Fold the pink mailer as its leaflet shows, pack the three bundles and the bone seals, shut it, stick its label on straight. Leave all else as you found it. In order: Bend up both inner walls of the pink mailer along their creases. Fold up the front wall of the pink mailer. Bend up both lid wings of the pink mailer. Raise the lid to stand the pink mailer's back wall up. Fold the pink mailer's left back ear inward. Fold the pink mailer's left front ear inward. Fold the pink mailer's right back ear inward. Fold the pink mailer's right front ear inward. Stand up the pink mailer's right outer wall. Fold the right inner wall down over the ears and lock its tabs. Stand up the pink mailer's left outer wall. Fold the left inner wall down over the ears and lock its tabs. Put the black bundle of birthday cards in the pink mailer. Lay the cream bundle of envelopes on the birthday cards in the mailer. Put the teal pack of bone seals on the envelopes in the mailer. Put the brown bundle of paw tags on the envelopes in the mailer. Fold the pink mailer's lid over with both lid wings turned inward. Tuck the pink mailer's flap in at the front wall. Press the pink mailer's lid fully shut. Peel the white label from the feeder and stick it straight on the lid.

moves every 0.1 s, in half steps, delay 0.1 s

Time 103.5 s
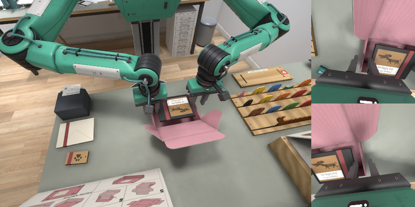C553 R493626332501600501402501482032e403565351 L541626340499600500402499482032e614577399

hold
hold
R511512503 L491514499
R511528501 L491530497
R510546499 L489548497
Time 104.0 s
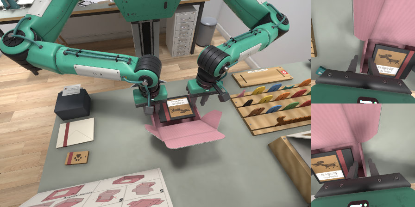C553 R494628332501600500402501482032e403565351 L541628340499600500402499482032e614578399

R510556499 L489556497
R509562503 L490564501499500504500
R510558505 L490560501
R508544506 L489544504
R508526506 L490526501
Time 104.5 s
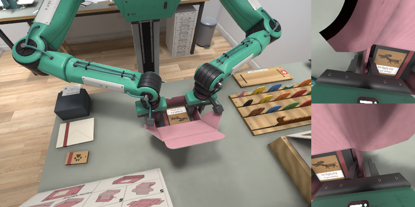C553 R494643331501600501402501482032e405572353 L542643339499600500402499482032e612584401

R501508504e500500500 L497510503
R494494502 L506498504
R494454500 L505478503
R494418500 L503460501e508480493
R494394500 L501448502
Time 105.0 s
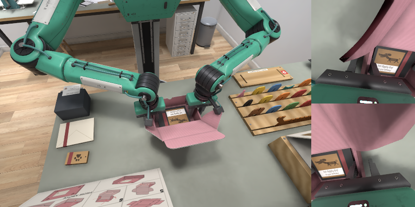C553 R493642331502600500402502482034e403572353 L542644340498600500402498482034e612585403

R481394500500500500540 L501444504
R448422494500500500540 L499440503
R411462491501500502540e426470518 L497440503
R382490486501498502540e408478533 L496444506
R375498484e402484543 L493452511
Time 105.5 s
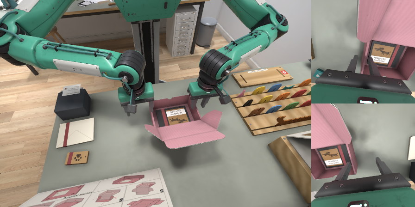C553 R480621330502600500402502482088e392562354 L542629340497600499402497482034e614579400

R371500486e404482548 L488464521
R374502487501500502500 L482476529499500498500
R373502485 L477488539
R373502485 L473496545501500497500
R374502487501500502500 L470502550
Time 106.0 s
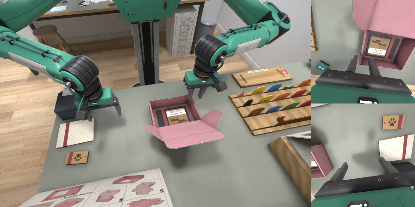C553 R450622326502600500402501481099e367557367 L539622345498600499402498482034e615577400

R374502487 L468504550
R380504487e446478554 L468504550
R391516488499498503500 L470504550501500497500
R425550491 L470504550
R463584497 L471504547e488508496
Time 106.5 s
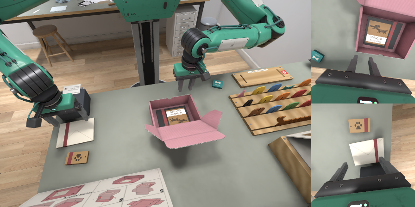C553 R418624322501600500402500480099e350552383 L530623358500600500402500482034e613581400

R488588502 L478504541
R499568503499500503500 L485502530499500498500
R501544502
R503524503 L498498507
R501516502
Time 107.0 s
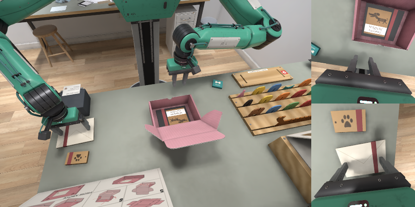C553 R413643321499600500402499480099e351558383 L525624366501600499402501482034e610583399

R501514502
R501512502
hold
hold
hold
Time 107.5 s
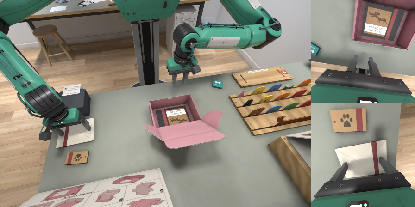C553 R413644321500600500402500479099e352559383 L525624367501600500402501482034e610583399

R516510505499496503500
R539510508499492503500
R568508515499486503500e531510467
R590508523501482502500
R601508532501480502500
R601508538499482503500
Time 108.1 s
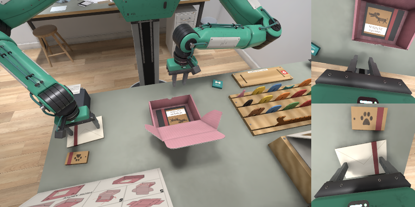C553 R425644323500600500404500471099e357560378 L525624366501600500402501482034e610583399

R595508551499486503500
R590508561499488503500
R579508575501490502500
R572508584499492504500e535520478
R565508590e534520481
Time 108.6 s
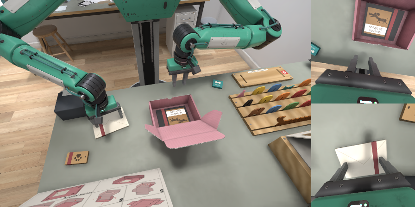C553 R448644335501600499409500459099e366566371 L525624366501600500402501482034e610583399

R562510593e534524482
R562510591501504502500
R568510585501508502500
R576510572499518504500
R578510558499528504500 L499500503
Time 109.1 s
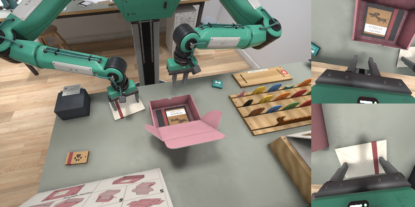C553 R465644357501600500408501461099e375572367 L525624367501600500402501482034e610583399

R564510540499528503500 L489510504501500502500
R544508524499522503500 L475520506
R521498512499514504500 L464528506501500502500
R501486504499506504460 L460528507
R464480493500502500460e466474505 L460530507499500503500
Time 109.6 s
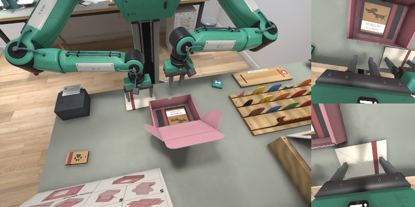C553 R479643365501600500402501479099e387580363 L521627367500600500402500482034e607585398

R428480486499500498460 L459530509
R399482483501502497460 L457530510499498503500
R393482481501502496475 L456528508
R410484481 L468524506499500503500
R435488488499500498500 L478518505
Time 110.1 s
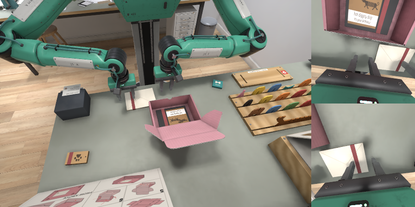C553 R460639361502600500402502481042e369571371 L510636369498600500402498481034e599591396

R466494494 L491510503
hold
hold
hold
R504512501500498500500 L498510507500498500500
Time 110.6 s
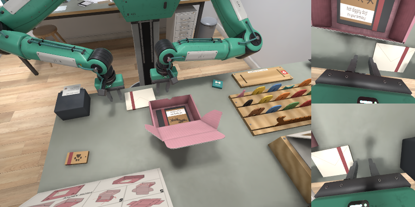C553 R452638359503600500402503481034e361567376 L507638369498600499402498482034e596593396

R506526500500496500500 L493524511500496500500
R504532501 L493530511500496500500
R503528501500498500500 L497528505
R503522501 L501522504
R503516501 L501518502
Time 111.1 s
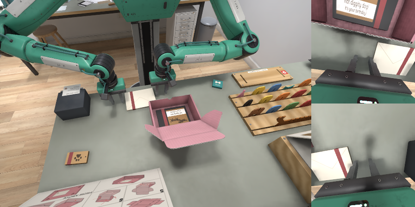C553 R452644359503600500402503479034e362570376 L505644370498600499402498479034e595596398

R508510504e511500490 L494510500
R515502506e515502487 L487502498e489498491
R519502506 L484498497e485496488
R521500506 L487494498
R516486505 L492482503
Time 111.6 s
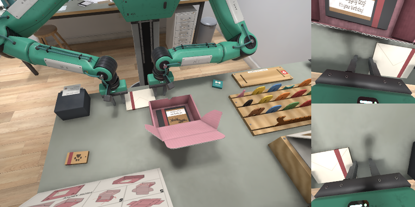C553 R453646359502600500402502479035e364571375 L504646370498600499402498479034e593597397

R512464504 L494462502
R510428505 L494428500
R514402504 L495402497
R529404493501502497500 L511406488499502504500
R548428480 L531428473
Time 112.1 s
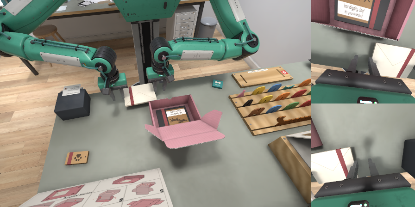C553 R455636359501600500402501479032e364567373 L503637370499600499402499479032e592593394

R575460460e563496448 L556462454e547462501
R596484445499500496500e584504441 L577486439499502503500
R605496440 L587498431
R605498440 L586500434499502504500
R603498441499502496500 L584500434499502504500
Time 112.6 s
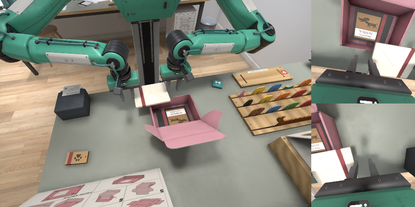C553 R471625347501600500402501481031e380566361 L520625357499600500402499480032e604583395

R601498442 L582500435
R586498453 L566498445499502504500
R565496466 L546498460
R539494485 L519498481499502503500
R520494498 L500496494
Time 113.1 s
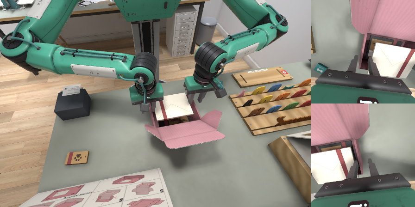C553 R491626333500600501402500482031e401568353 L540626342498600500402499482032e614578400

hold
hold
hold
R511516501 L491518497
R510538499e508518504 L490540495
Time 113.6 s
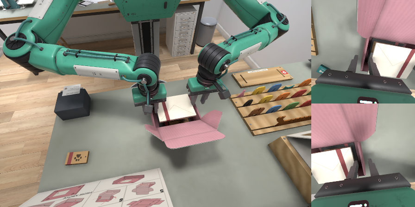C553 R493626332501600500402501482031e402568352 L542626342499600500402499482032e614578400

R510562499e510524505 L490564495
R509572501 L489572497
R509558503 L489558499
R508534506 L490536501
R501514504 L499514503
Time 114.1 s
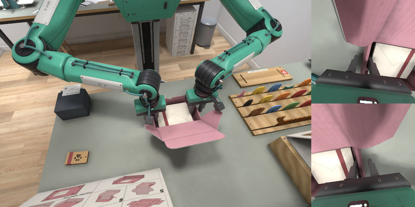C553 R493640331501600500402501482031e404573354 L542641340499600500402499482032e612584402

R494498502 L506496504
R494474502 L506458504e514478498
R496452501 L504422505
R498436501 L508402510498504501500
R498430501 L518408523500508500532
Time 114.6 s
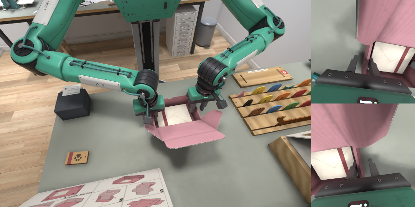C553 R492638331502600500402502481034e402573354 L543635341498600500402498482034e615581402

R494430502 L542442551500514500500
R486438502500496500524e487464492 L561482577501522497500
R470456499501488502500e474470498 L575512593501528497500
R454472496501482502500 L577524594501530497500
R439482495501478502500 L577534594499530498500
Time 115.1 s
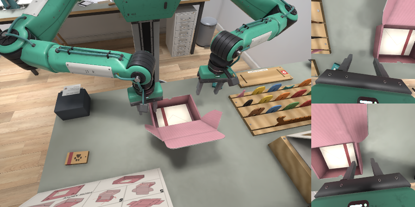C553 R489622331502600500403502478057e398565352 L555623355498600499400498497066e628574413

R433484495499474503500 L575536593499530498500
R429482494499472503500 L576538595501530497500
R436476496499472503500 L572536590501528497500e546458596
R446476497501478502500 L560530575501522497500e535462581
R461480498501484502500 L543520553499516498500
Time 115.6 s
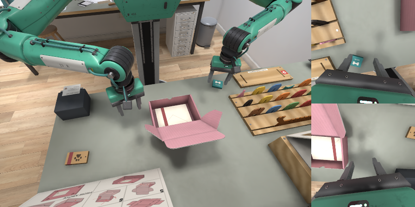C553 R473617329500600499410500456058e384560357 L575633379500600500403500524066e644567441

R478490497 L522510529499510498500
R491496499 L508502510
hold
hold
L499498503
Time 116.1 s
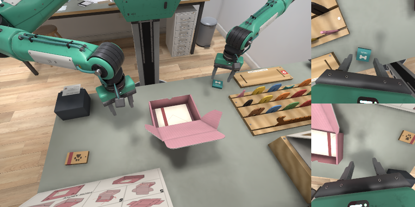C553 R467615329500600499414499450058e380558358 L581636386501600499405501532066e647563449

hold
hold
R497498503 L497498503
hold
hold
hold
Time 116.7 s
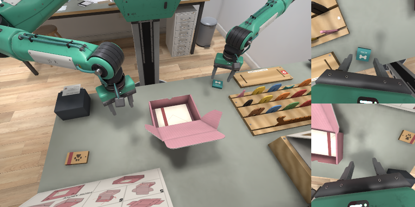C553 R467615329500600499414499450058e380558358 L581636386501600500405501532066e647563449

L497526503500502500500
L496552506500504500500
L498554507
L499534503500502500478
L499514503500500500500
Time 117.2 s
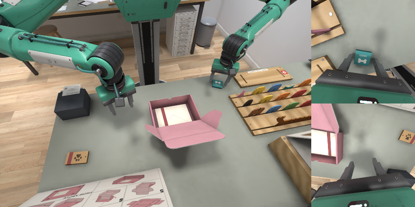C553 R467615329500600499414499450058e380558359 L580645387501600500406501534066e646567449

hold
L499498503
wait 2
L498496501
L498476501
L491452497500498500500
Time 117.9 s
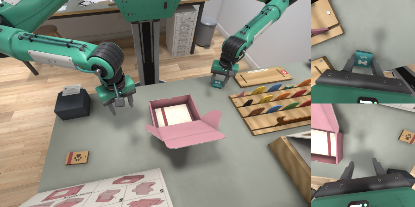C553 R467615329500600499414499450058e380558359 L580646387501600500406501534049e645567449

L468438479500494500500
L443436460500488500500
L422442443500484500500e464526404
L412450436500482500500
L407456434500482500500
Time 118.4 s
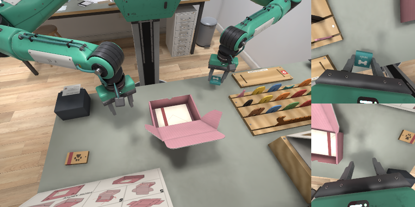C553 R467615329499600499414499450058e380558359 L570632379500600500403501526049e642569437

L405458435500480500500
L405466435500480500500
L402478431500480500500
L401488429498480501500
L401496429498482501500e408516412
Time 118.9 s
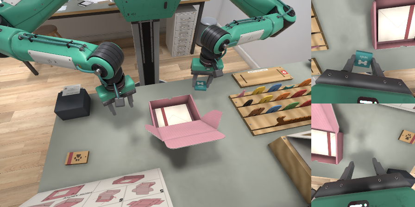C553 R467615329499600499414499450058e380558358 L546623361501600501400501509049e624577409

L401498429498482501500e405510417
L402498431498480501500e402506425
R501498502 L401498429498480501500
L409502433498482501500
L431512449498484501500
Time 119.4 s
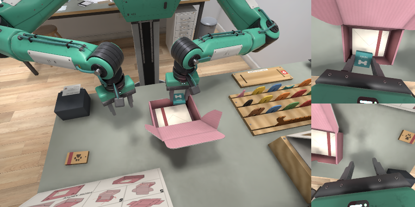C553 R467615329500600499414499450058e380558359 L520623342501600500400501491049e599580389

L458516470498488501500
L483512487
hold
hold
hold
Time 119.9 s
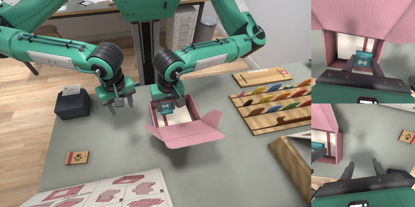C553 R467615329500600499414499450058e380558359 L509625334501600500402501483049e587581383

hold
hold
L503498503
L505498503
hold
hold
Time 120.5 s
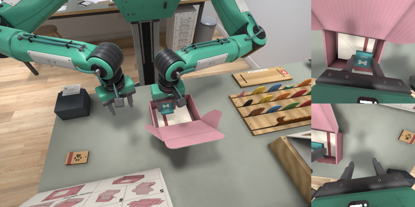C553 R467615329500600499414499450058e380558359 L509625334501600500401501483049e587581383

hold
R489504493500490500503 L501516502
R475510483500480500500 L501536502
R465514476500476500500 L501558502
R462514473500474500500 L501564502
R462514473500474500500 L501552502
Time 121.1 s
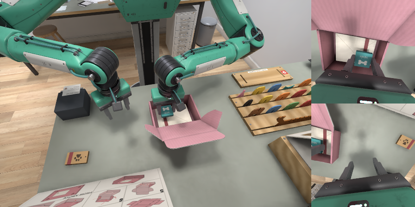C553 R463617326500600500420500440061e377558360 L509632334501600500401501483049e587584385

R463514472498474501500 L503530501
R464514474498472501500e487492506 L503512501
R464514474500472500500 L503502501500498500511
R462514473500474500500 L501498502
R462516475500474500500 L501492502e501492496
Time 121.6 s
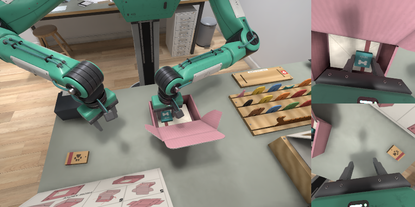C553 R453621318500600499437499422061e373557363 L510640334501600500402501482057e586587387

R462516473498472501500 L501460504e505478490
R463514472498472501500 L505424503
R464512474500474500500 L516408505500504500500
R462514475500474500500 L535418510500506500500
R462514473500472500500 L569446517500512500497
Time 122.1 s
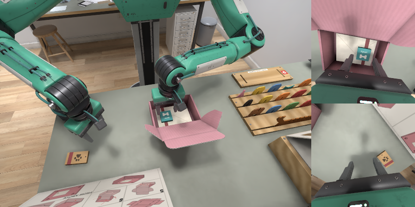C553 R443626310500600499458500409061e370557365 L511628335501600500401501483060e588582384

R463514472498472501500 L598478522500516500497
R463514472498474501500 L618494526500518500500
R464514474498474501500 L621498528500520500500e595480557
R462514475500474500500 L618498526500520500500e589476559
R462514473500472500500 L616496527502520499500e584476563
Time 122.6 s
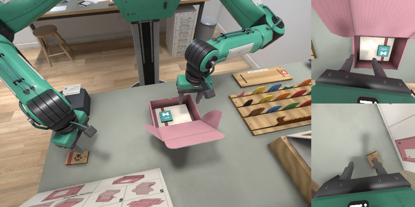C553 R433630303500600499481499402061e368557367 L535621340501600499400501497057e609577395

R462516473500472500500 L616488527502520499500
R464514474498474501500 L611478524500520500500
R472510480498480501500 L588472519500516500500
R478506484498484501500 L564472517500510500500
R489504491 L532482508
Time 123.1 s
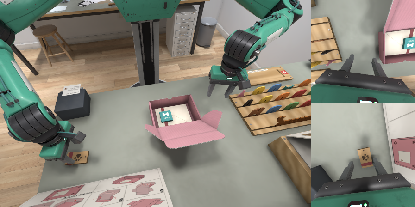C553 R423635296501600499504499400061e367558367 L563618346500600500401500514057e629570411

L509492503
R499498503500500500500
hold
L501500502500502500500
hold
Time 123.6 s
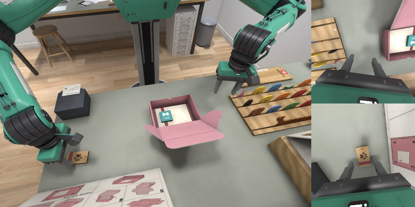C553 R422635294501600499508499400061e368558367 L567615346500600500401500516057e631568414

R503498501
hold
R503498501
hold
R501496502 L499498504
hold
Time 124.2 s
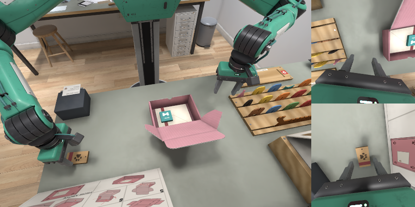C553 R422635294501600499508499400061e368558367 L567616346500600500401500517057e631568414

R501512502
R502542499500502500500e516514492
R502554499
R501542502
R501524502498500501478
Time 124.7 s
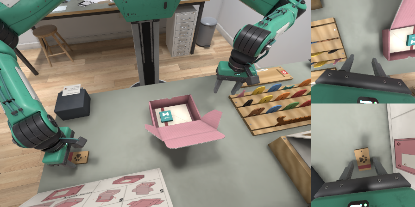C553 R422642294501600500507499400061e370561366 L567616346500600500401500517057e631568414

hold
R499500503500500500500
hold
R501498502
hold
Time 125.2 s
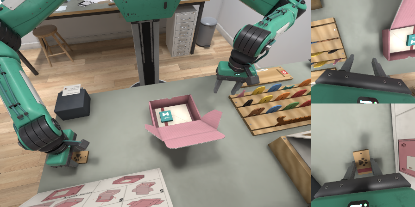C553 R422646294500600499507499400044e370562366 L567616347500600500401500517057e631568414

R503486503
R504464505
R520446515500508500500
R547442529500520500500
R578452544500532500500 L501498502
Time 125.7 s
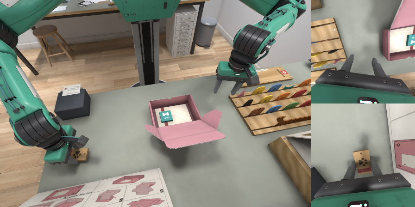C553 R425638296501600499503499400044e369560366 L567616346500600500401500517057e631568414

R596464555500538500500e522494482
R604472560500542500500e530498477
R605474564502544499500e538502475
R604476565502544499500
R605474564500542500500
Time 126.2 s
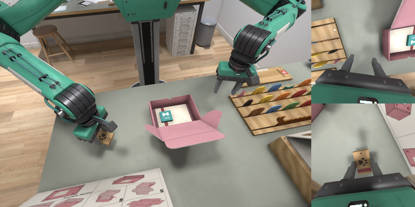C553 R450630310500600499468499405044e374559363 L567615346500600500401500517057e631568414

R606474566500542500500
R605474564500544500500
R603476563500544500500e568510469
R604480565500542500500e574510469
R605484562500542500500e581512471
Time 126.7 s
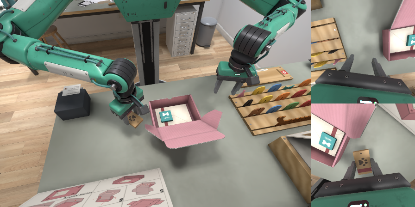C553 R477624326499600499434498425044e388561355 L567616346500600500401500517057e631568414

R607492557500544500500
R611496543499544498500
R617498529499542498500
R617498516499542498500
R618500512500544500500e620514494
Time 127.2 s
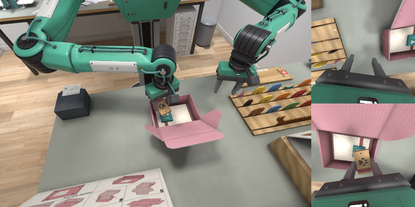C553 R507622337499600499411499455044e413566349 L567616346500600500401500517057e631568414

R600506509499538498500e601506498
R570512507497530499500e573510503
R535514503497520499500
hold
hold
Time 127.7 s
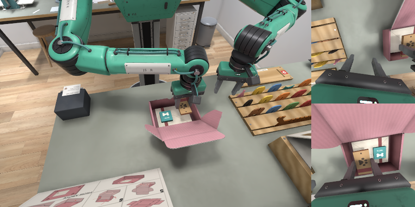C553 R526625338499600500402499481044e435569349 L567616346500600500401500517057e631568414

hold
R499498503
hold
hold
R496498501
